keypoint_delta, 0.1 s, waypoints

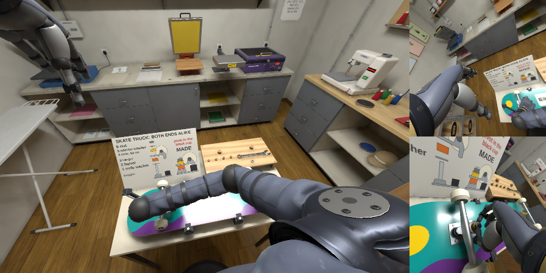R -158 671 268, -1 100 0, 49 0 87, 6, tips 12 32 107, 19 62 110, 6 45 63, -10 43 56, -22 42 51. L -236 125 267, 0 100 0, 46 0 -89, 96, tips 15 12 123, 21 -106 124, 4 -106 125, -13 -107 122, -28 -104 102. Base. Camera 1629, 0 70 72, 100 0 0

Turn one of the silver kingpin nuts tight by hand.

R500500500496500495503500506t500495500i499505500m500500500r500500500l501499501 L499500500 B500500500
